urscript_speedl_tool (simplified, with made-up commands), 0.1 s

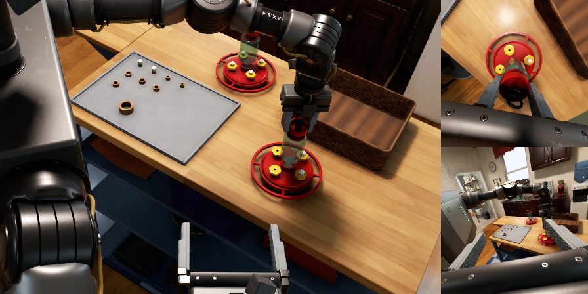R 58 608 388, -3 7 100, 100 1 3, 110. L 261 916 906, 0 100 -1, 100 0 7, 49. Camera 1985, 5 74 67, 100 -7 0

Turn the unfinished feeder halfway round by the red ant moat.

right: speedl(in_tool([0.000, 0.000, 0.000, 0.00, 0.00, 0.00]), a=5)
right: rq_move(0)
left: speedl(in_tool([0.000, -0.001, 0.012, 0.00, 0.00, 0.00]), a=5)
left: rq_move(165)
